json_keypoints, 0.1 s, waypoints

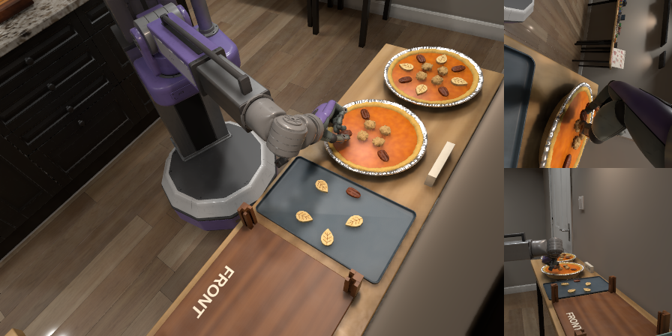R 681 219 905, 34 66 -67, -89 46 0, 0, tips 14 34 122, 15 65 123, 7 34 81, -9 31 73, -18 31 66. Base. Camera 1094 -153 1543, -57 17 -80, 49 85 -17
{"arm": {"points": [640.1, 139.6, 985.5, 689.7, 214.1, 904.9, 671.5, 223.4, 904.9], "thumb": [14.4, 34.4, 121.5], "index": [15.3, 65.4, 122.6], "middle": [6.5, 34.2, 81.4], "ring": [-8.6, 30.6, 73.3], "little": [-18.0, 31.3, 66.0]}, "base": [0.0, 0.0, 0.000]}

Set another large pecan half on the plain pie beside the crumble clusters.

{"arm": {"points": [640.2, 140.2, 963.9, 690.0, 214.6, 883.2, 671.6, 224.1, 883.3], "thumb": [14.9, 36.6, 121.5], "index": [15.2, 63.1, 122.7], "middle": [6.5, 34.2, 81.3], "ring": [-8.8, 30.6, 72.5], "little": [-17.2, 31.5, 66.6]}, "base": [0.1, 0.0, 0.000]}
